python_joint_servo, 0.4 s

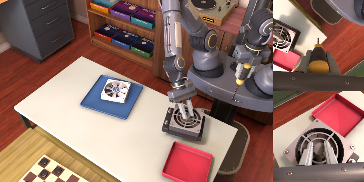R joints 18 25 23 117 12 19 -70, 471 -99 126, 34 54 -77, 84 -54 0, 24. L joints -20 14 29 94 -20 89 -94, 335 42 317, 0 0 -100, -57 82 0, 31. Torso joints 499. Base. Camera 1164 60 963, -60 -36 -72, -51 86 0
right.servo_j([0.317, 0.435, 0.409, 2.046, 0.204, 0.331, -1.224])
right.gripper.move(0.024)
left.servo_j([-0.341, 0.253, 0.501, 1.642, -0.347, 1.550, -1.633])
left.gripper.move(0.031)
torso.move(0.499)
base.move(0.000, 0.000, 0.000)

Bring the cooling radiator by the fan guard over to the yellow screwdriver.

right.servo_j([0.239, 0.474, 0.421, 2.134, 0.191, 0.219, -1.194])
right.gripper.move(0.010)
left.servo_j([-0.328, 0.310, 0.529, 1.650, -0.378, 1.506, -1.816])
left.gripper.move(0.016)
